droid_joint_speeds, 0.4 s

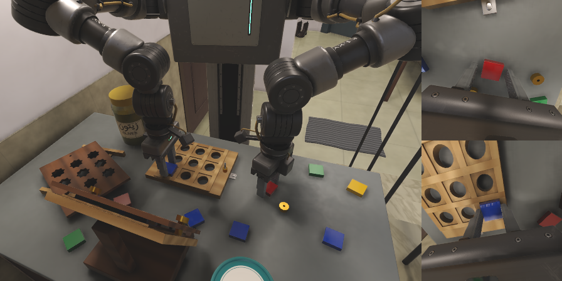R joints 102 12 -120 106 -61 4 -77, 479 -112 35, 0 0 -100, 98 -19 0, 37. L joints 97 21 -116 105 -66 0 50, 492 161 16, 1 0 -100, -84 54 -1, 56. Torso joints 654. Base. Camera 913 101 517, -75 -15 -65, -17 98 -4

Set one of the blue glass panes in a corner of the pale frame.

[-0.01, 0.00, 0.00, -0.01, 0.00, -0.01, 0.00, 1.00, 0.00, 0.00, 0.00, 0.00, 0.00, 0.00, 0.00, 0.49, 0.000, 0.000, 0.000, 0.000]
